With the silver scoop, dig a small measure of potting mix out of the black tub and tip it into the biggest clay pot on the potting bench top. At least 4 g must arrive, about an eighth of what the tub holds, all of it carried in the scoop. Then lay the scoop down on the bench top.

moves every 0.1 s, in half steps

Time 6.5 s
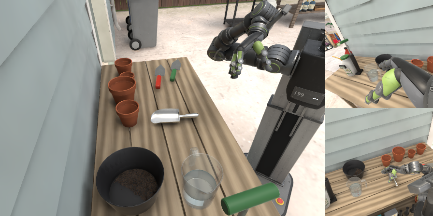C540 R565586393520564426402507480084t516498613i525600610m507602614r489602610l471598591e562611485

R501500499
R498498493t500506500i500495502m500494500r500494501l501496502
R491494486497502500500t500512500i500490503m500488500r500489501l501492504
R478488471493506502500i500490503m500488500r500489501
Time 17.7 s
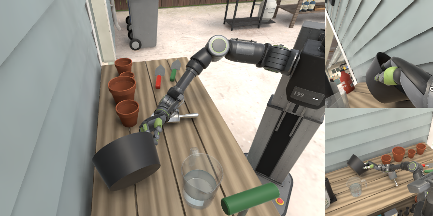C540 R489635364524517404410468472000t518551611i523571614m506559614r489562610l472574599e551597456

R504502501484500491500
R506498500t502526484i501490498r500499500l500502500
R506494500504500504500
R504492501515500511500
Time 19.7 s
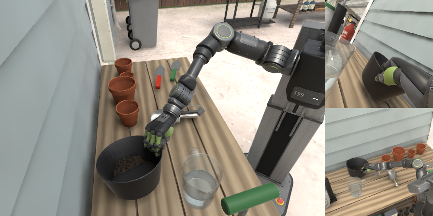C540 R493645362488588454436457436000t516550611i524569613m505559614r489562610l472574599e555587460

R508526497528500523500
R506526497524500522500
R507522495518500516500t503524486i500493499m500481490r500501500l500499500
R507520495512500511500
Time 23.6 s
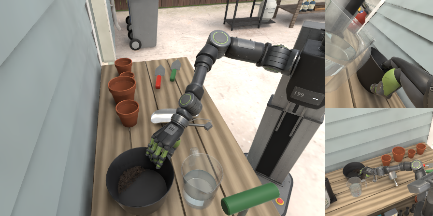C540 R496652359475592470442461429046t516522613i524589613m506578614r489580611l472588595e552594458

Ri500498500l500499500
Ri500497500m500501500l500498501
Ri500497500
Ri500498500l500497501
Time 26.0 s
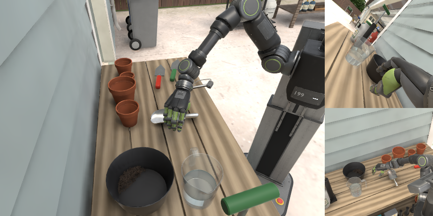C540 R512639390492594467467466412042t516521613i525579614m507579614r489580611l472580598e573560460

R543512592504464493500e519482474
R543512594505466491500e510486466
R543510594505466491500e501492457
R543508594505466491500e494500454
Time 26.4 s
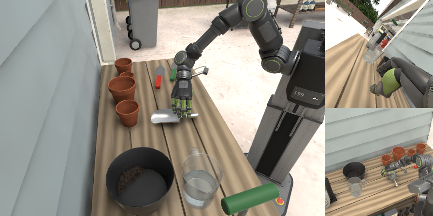C540 R520641409504595468487469406042t516521613i525579614m507579614r489580611l472580598e576556455

R541508595504468493500e485510454
R538512592504470493500e476520456
R533520577504474493500e469526469
R528530558504478493500e470526491
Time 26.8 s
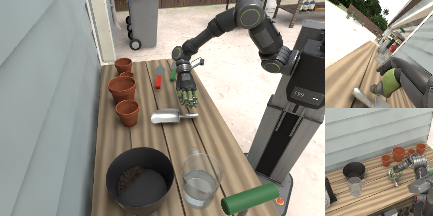C540 R527644427514595471503471404042t516521613i525579614m507579614r489580611l472580598e572559447

R520538535e473524505
R512538516501494499500e478522507
R507530504
R504520498
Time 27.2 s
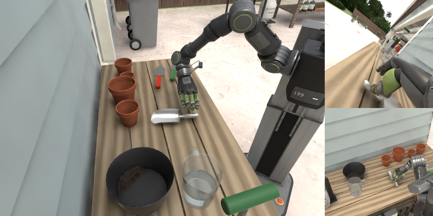C540 R529650430516595472507471405042t516521613i525579614m507579614r489580611l472580598e568563448

R503510497
hold
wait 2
R501504499
R503510497
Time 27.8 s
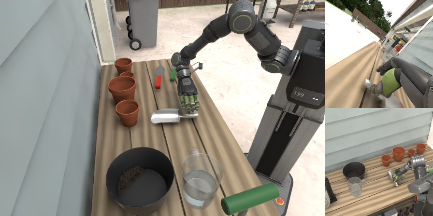C540 R529652430516595473507471405042t516521613i525579614m507579614r489580611l472580598e567564448

R504522498
R504532498
R504538498
R503538497
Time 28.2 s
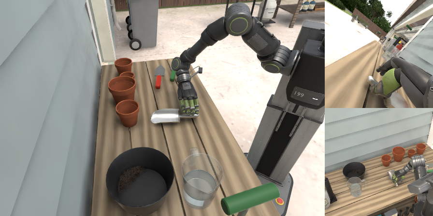C540 R529658430516595472507471405042t516521613i525579614m507579614r489580611l472580598e565567449

R503532497
R503524497
R504514498
R503508500
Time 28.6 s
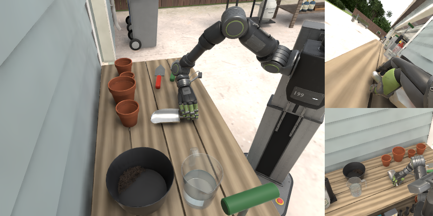C540 R530663429516595473507471405042t516521613i525579614m507579614r489580611l472580598e563570451

hold
R501500499
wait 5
R501500499
hold
hold
hold
Rt500505500i500495500m500495500r500495500l500498501
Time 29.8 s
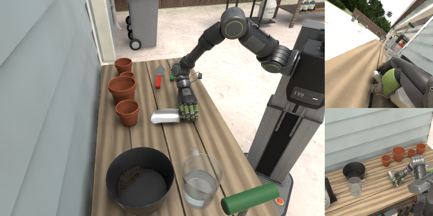C540 R530664429516595472507471405042t516521613i525579614m507579614r489580611l472580598e562570451

hold
Rt500505500i500495500m500495500r500495500l500497501
Rt500504500i500496500m500495500r500495500l500495501
Rt500504500i500496500m500495500r500495500l500495501
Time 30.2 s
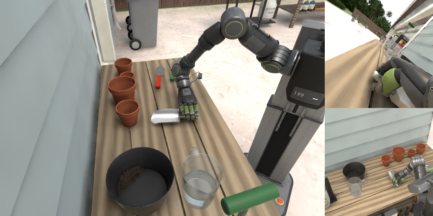C540 R530664429516595472507471405031t516526613i525574614m506573614r489574611l472577599e562570451

Rt500504500i500496500m500495500r500496500
Rt500504500i500495500m500495500r500496500l500495500
Rt500504500i500495500m500495500r500496500l500495500
Rt500505500i500496500m500495500r500496500
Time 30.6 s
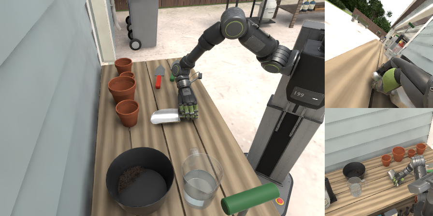C540 R530664429516595472507471405021t516531613i525568614m506567614r489569611l472570599e562570451

Rt500505500i500496500m500495500r500495500l500500501
Rt500500499i500501500m500494500r500495500
Rt501508497i500496499m500498499r500494500l500496500
Rt502521492i499491498m500496498l500492500
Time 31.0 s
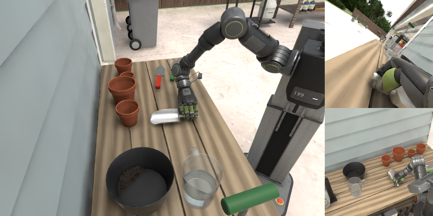C540 R530664429516595472507471405017t516531613i525565613m507564615r489563611l472568599e562570451

Rt505533484i499486496m499494496
Rt505535483i499486496m499493497r500495499
Rt506535483i499485496m499492497r500494498l500498500
Rm500492497r500493498
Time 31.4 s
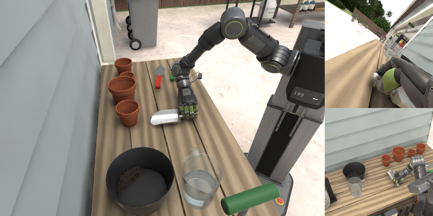C540 R530664429516595473507471405014t515533613i525563613m506563614r489562612l472562599e562570451

Ri498486496
hold
hold
hold
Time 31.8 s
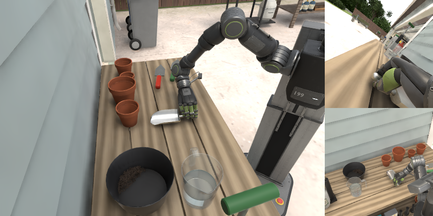C540 R530664429516595473507471405014t515533613i525563613m506563614r489562612l472561599e562570451

hold
R501496499
R501494499
R503486500
R503476500
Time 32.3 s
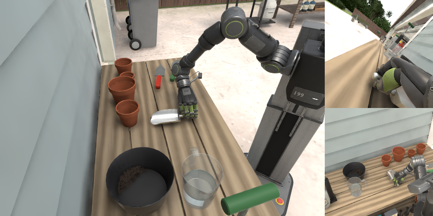C540 R530663429516595473507471405014t515533613i525563613m506563614r489562612l472561599e563569451

R506460500e515480487
R508446500
R510438501
R511438502t507534482
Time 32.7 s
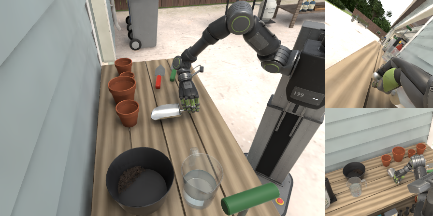C540 R531654429516595473507471404014t516533613i525563613m506563614r489562612l472561599e568564448

R511448502
R507462501
R506478500
hold
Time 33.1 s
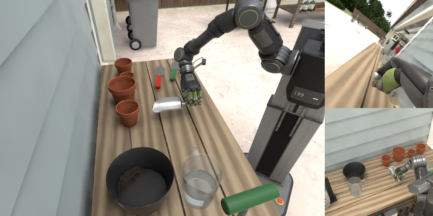C540 R532646430516595473507471404014t517534613i525564613m506563614r489562612l472561599e572559447

hold
R501498499
hold
R500496497
R500492489500502500500e499502486
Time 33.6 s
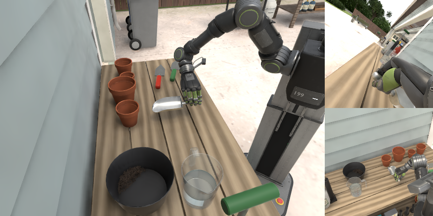C540 R532645430516595472507471405014t517534613i525564613m506563614r489562612l472561599e572559447

R498484476497504497500t506533483i498484495r500493498e500500473
R494472456495510493500e506498464
R488460437493514490500e514492470
R483450419492520488500e520488475
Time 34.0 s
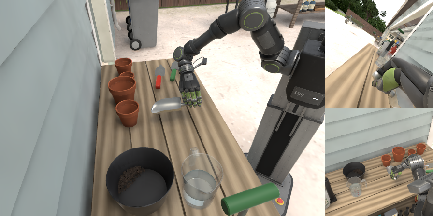C540 R530639419520593468498468405013t518534613i525565613m506563614r489561612l472561599e574559441

R481446409491522486500e522486479
R479444405489524485500e520488481
R476446405488524486500e518492481
R473448405487524485500e515496481
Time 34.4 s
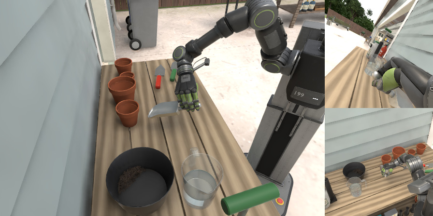C540 R525628400524588458479462410013t518534613i525565613m506563614r489561612l472561599e578556436

R473450405488524484500t504532484r499493498e510498480
R472452406489524485500e510500480
R469454406489526485500e509502478
R468454408488526484500e505504477
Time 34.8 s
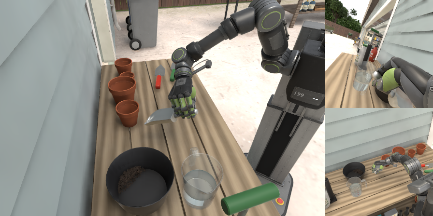C540 R519619380526581447459460418013t518534613i525565613m506563614r488560612l472561599e580556432

R466454407488526484500e502506474
R465456405488526484500e500510473
R462460405488528484500e499514472
R461462404488528484500e493516478
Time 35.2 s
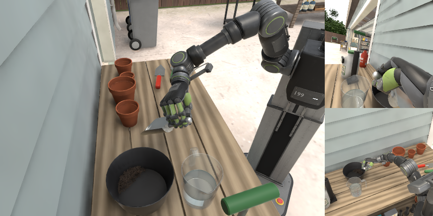C540 R511610360526573436440460430013t518534613i525565613m506563614r488560612l472561599e581558426

R459462405487530482500t503532484
R457464408487530482500
R455468407487530482500
R454470406487532482500
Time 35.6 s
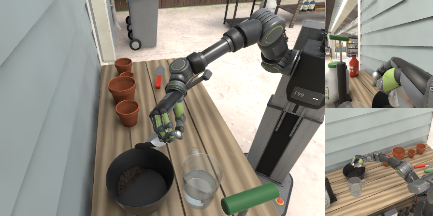C540 R502603341522563426423465447013t517534613i525565613m506563614r488560612l472561599e578563420

R452474407487532482500
R457480420488528484500
R463486431488526486500
R471490452491520489500t502532485m500493498
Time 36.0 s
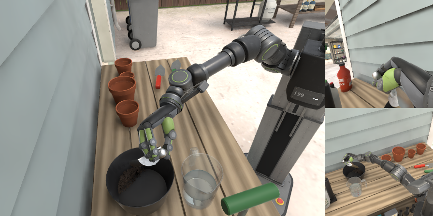C540 R493600324515555417411471465013t517534613i525565613m506563614r488560612l472561599e574573413

R482492470494514495500
R492494488
hold
Rt504532484r501491497
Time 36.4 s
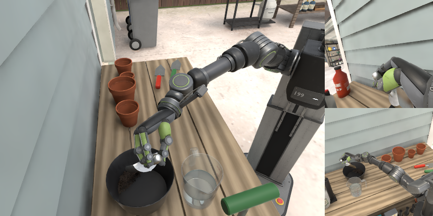C540 R491600321512553416409472469013t516534613i525564613m507563614r488561612l472561599e573578410

hold
hold
R503498500500500500500
R500500503499500499500
R493512513495498493500
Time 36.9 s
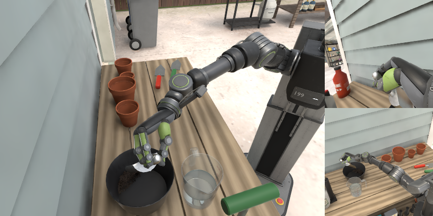C540 R491600321513552416409473470013t516534613i525564613m507563614r489561612l472561599e573578410

R485528525492496488500
R475544536487496482500
R468552544484496479500
R469552542482496484500e464546518
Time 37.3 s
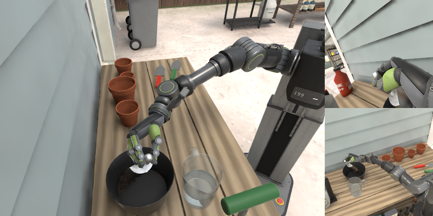C540 R485609329521542412407482469013t516534613i525564613m507563614r489561612l472561599e567583414

R473548538482498487500
R481542532485500489500
R483538528488500492500
R485534525493500496500
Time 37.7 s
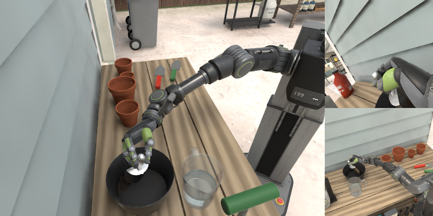C540 R480618335524531408406486470013t516534613i525564613m507563614r489561612l472561599e561591417

R487526520497500497500
R484512520
R481502523t505531484
R480498525501500501500
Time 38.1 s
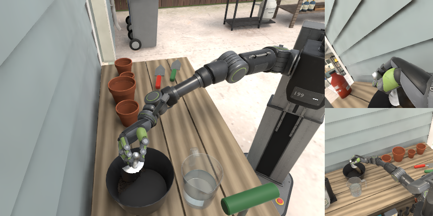C540 R476621339525530408406486470013t516535613i525564613m507563614r489561612l472561599e558598420

R484500520503500503500
R497502506507500507500
R509504490513500509500
R519504477516500512500
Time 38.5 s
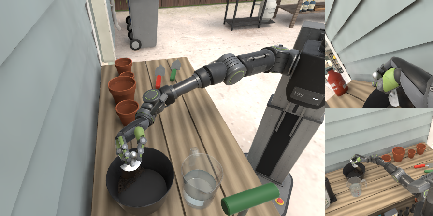C540 R475623339523537410406484469013t516535613i525564613m507563614r489561612l472561599e558601420

R522508476518500513500
R516504482515500511500
hold
R498496509499500499500
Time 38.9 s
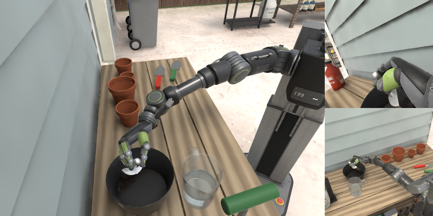C540 R477624336521545413407481468013t516535613i525564613m507563614r489561612l472561599e560598418

R490492520490500493500
R486490527487500491500
R487488526485500489500
R488490522487500491500
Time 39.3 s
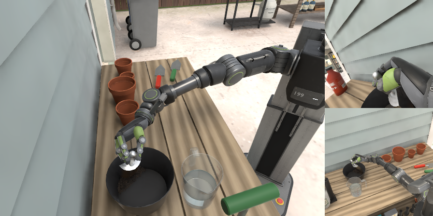C540 R474622341524535409406485469013t517535613i525564613m507563614r489561612l472561599e557602421

R492492517490500493500
hold
R502494504
hold
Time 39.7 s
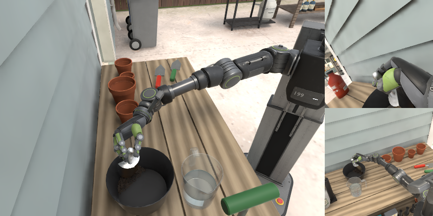C540 R473622343525532408406486470013t517535613i525564613m507563614r489561612l472561599e556607423

Rt505531485m499492497r499490496
R504498501
hold
hold
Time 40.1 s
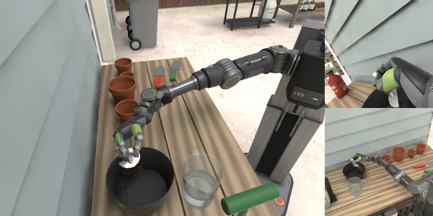C540 R473622343525532408406486470013t517534613i525564613m506562614r489559611l472561599e556607423

hold
hold
hold
hold
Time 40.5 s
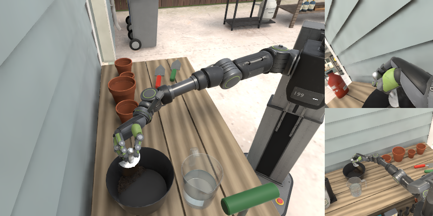C540 R473622343525532408406486470013t517534613i525564613m506562614r489559611l472561599e556607423

hold
hold
Rt503531485m500493497r500492497
hold
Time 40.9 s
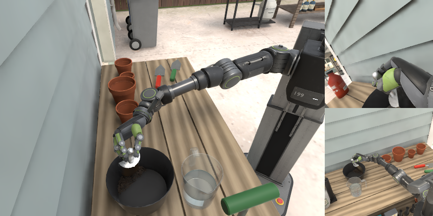C540 R473622343525532408406486470013t517534613i525564613m507562614r489559611l472561599e556607423

hold
hold
hold
hold
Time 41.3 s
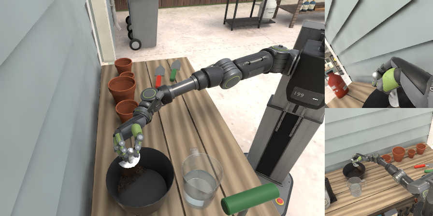C540 R473622343525532408406486470013t517534613i525564613m507562614r489560611l472561599e556607423

hold
hold
hold
hold
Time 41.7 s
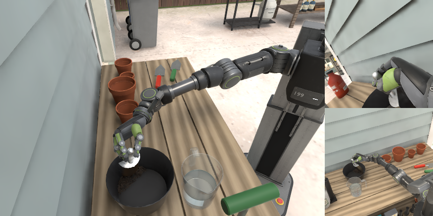C540 R473622342525532408406486470013t517534613i525564613m507562614r489560611l472561599e556607423

hold
hold
hold
hold
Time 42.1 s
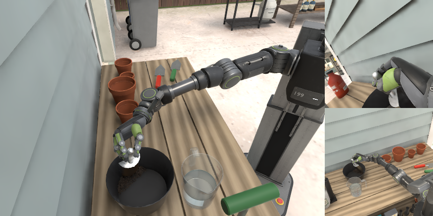C540 R473622342525532408406486470013t517534613i525564613m507562614r489560611l472561599e556607423

hold
hold
hold
hold
